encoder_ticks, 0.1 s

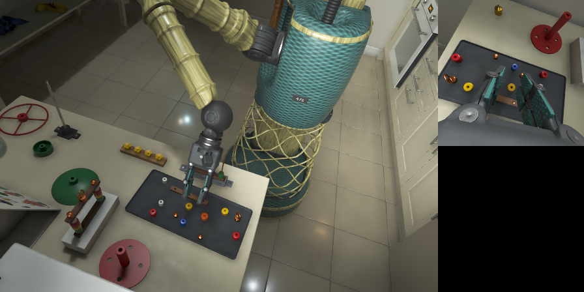R joints 139 45 37 121 74 49 79, 755 -243 92, 57 -2 -82, -3 -100 0, 35. Torso joints 451. Base. Camera 1188 -121 818, -65 -11 -75, -29 95 11
3627,2559,2465,3425,2889,2607,2950,35,451,0,0,2048

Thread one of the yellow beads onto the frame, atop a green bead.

3611,2563,2458,3411,2866,2594,2952,35,451,0,0,2048
